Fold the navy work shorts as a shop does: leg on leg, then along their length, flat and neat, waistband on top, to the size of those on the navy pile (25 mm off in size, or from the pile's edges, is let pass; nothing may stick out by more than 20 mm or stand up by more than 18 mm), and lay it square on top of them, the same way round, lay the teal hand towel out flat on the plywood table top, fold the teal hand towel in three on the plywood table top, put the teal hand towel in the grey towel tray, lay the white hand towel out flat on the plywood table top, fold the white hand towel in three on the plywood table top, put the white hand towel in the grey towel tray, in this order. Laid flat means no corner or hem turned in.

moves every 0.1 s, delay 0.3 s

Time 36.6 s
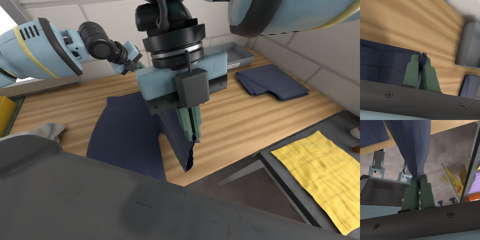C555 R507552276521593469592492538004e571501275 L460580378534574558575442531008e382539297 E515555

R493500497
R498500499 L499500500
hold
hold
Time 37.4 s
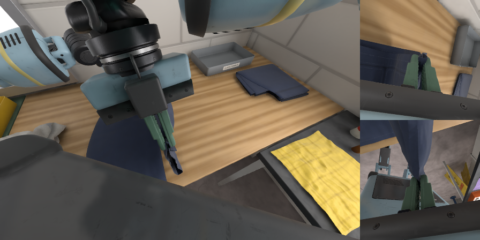C555 R497551271522592468592492538004e561500275 L454579376538570561571436529008e376541291 E515555

hold
hold
hold
hold
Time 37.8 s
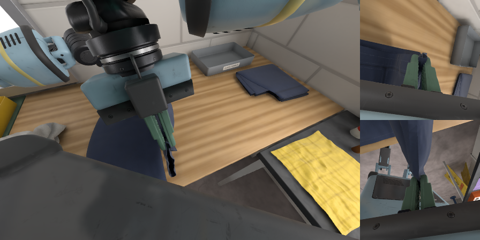C555 R497551271522592468592492538004e561500275 L454579376538570561571436529008e376541291 E515555

hold
hold
hold
hold
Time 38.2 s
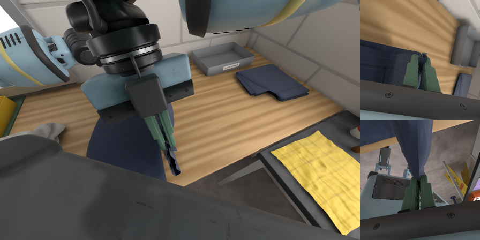C555 R497551271522592468592492538004e561500275 L454579376538570561571436529008e376541291 E515555

hold
hold
hold
R501500500 L501500501
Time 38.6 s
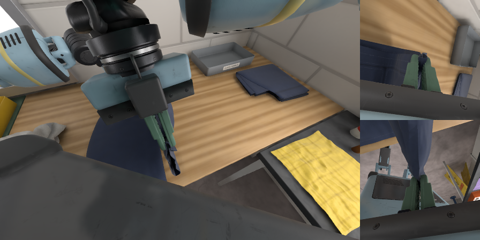C555 R497551271522592468592492538004e561500275 L455579376538570561571436529008e376541291 E515555

R502500501 L503500501 B499501501
R504500501500501500500 L505500502 B498502502
R505499501 L507500502 B498503503
R507499501 L509500503 B497504504
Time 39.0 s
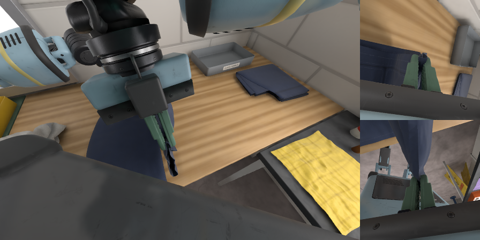C555 R497551272522592468592492538004e562500275 L455579376538570561571436529008e376541291 E515555

R509500502500501499500 L512500504500501500500 B496505505
R509500502 L513500505 B495506505
R510500503500501500500 L515500505501501500500e509497509 B495507506
R513500503 L517500505501502500500 B494508507
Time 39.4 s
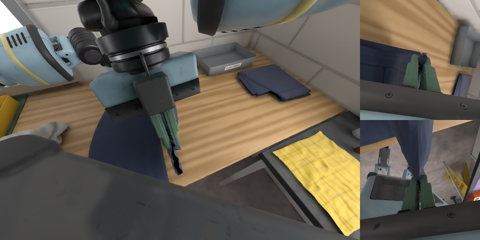C555 R499551272521592468592492537004e564500275 L458579376538570561571436529008e378541293 E515555

R514500503499502500500e514499498 L519499506 B494508507
R515499503 L520499506500501500500 B493509508
R516500504500502500500 L522500506500502500500 B492509509
R517500504500502500500 L523501506500502500500 B492510509
